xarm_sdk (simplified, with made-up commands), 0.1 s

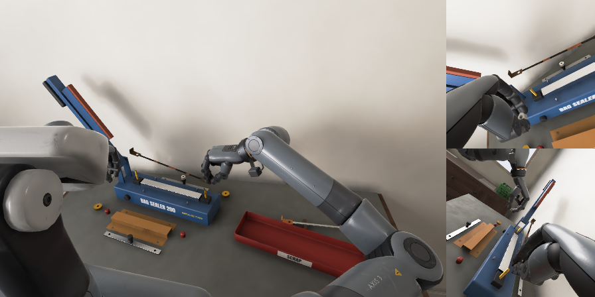R 539 -18 164, 3 31 -95, 15 94 31, 0, tips 17 42 123, 24 56 124, 6 53 124, -13 42 57. L 499 282 162, 3 0 -100, -100 -6 -3, 8, tips 17 -34 123, 25 -59 125, 6 -59 124, -13 -41 61. Camera -59 -194 673, 82 19 -55, 22 -98 -2
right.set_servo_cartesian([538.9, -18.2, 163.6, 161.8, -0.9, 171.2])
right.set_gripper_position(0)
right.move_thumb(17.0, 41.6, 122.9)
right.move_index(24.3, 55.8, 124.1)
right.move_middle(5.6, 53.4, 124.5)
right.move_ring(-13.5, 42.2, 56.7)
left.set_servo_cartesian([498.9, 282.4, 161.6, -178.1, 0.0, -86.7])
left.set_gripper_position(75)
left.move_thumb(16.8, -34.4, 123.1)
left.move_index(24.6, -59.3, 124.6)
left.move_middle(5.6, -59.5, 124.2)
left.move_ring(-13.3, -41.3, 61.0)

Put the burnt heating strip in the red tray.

right.set_servo_cartesian([539.2, -18.3, 164.1, 161.8, -0.8, 171.2])
right.move_thumb(19.0, 58.7, 115.9)
right.move_index(23.3, 47.9, 120.9)
right.move_middle(5.6, 43.4, 119.7)
right.move_ring(-13.3, 41.5, 57.1)
left.set_servo_cartesian([498.9, 282.6, 162.2, -178.0, 0.0, -86.7])
left.set_gripper_position(0)
left.move_thumb(17.1, -37.7, 121.8)
left.move_index(24.6, -57.8, 124.6)
left.move_middle(5.6, -57.2, 124.1)
left.move_ring(-13.4, -41.1, 60.4)
